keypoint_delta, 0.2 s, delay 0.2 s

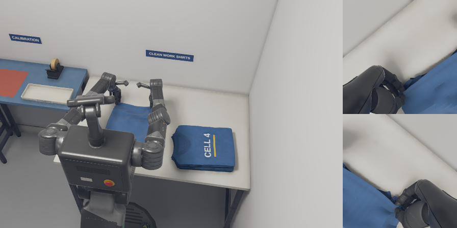R -66 1600 1423, -12 90 -41, 9 42 90, 0, tips 15 46 121, 21 57 125, 4 57 124, -13 56 122, -28 58 109. L -286 1600 1453, 1 91 -43, -15 -42 -89, 0, tips 16 -45 121, 21 -57 124, 4 -56 124, -13 -55 122, -28 -57 109. Base. Camera 2444, 3 76 65, 100 -4 0

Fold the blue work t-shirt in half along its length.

R501499501499500501499500501t503518491i499487494m500495498r500499500l500499500 L500499500500500502500500502t503479490i499513495m500504498r500501500l500501500 B500500500
